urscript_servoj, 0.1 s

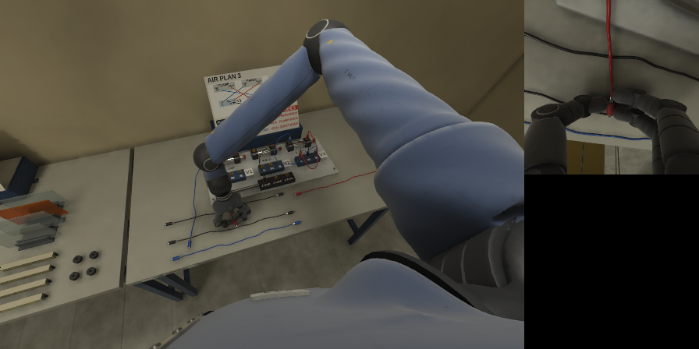R joints 88 14 -127 112 -60 -7 -97, 522 -22 -7, -13 -8 -99, 22 -98 5, 6, tips 0 -17 159, 15 11 160, -15 13 160. Torso joints 885. Base. Head -16 53. Camera 128 -25 829, 57 -17 -80, -28 -96 0
servoj([1.5422, 0.2375, -2.2105, 1.9464, -1.0419, -0.1136, -1.7009])
rq_move(244)
set_thumb([0.000, -0.017, 0.159])
set_index([0.015, 0.011, 0.160])
set_middle([-0.015, 0.013, 0.160])
set_torso([0.885])
set_base([0.000, 0.000, 0.0000])
set_head([-0.2871, 0.9290])

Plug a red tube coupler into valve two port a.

servoj([1.5398, 0.2366, -2.2114, 1.9431, -1.0407, -0.1134, -1.7032])
rq_move(255)
set_thumb([0.000, -0.012, 0.157])
set_index([0.015, 0.010, 0.159])
set_middle([-0.015, 0.008, 0.160])
set_base([0.000, 0.000, -0.0004])
set_head([-0.2856, 0.9293])
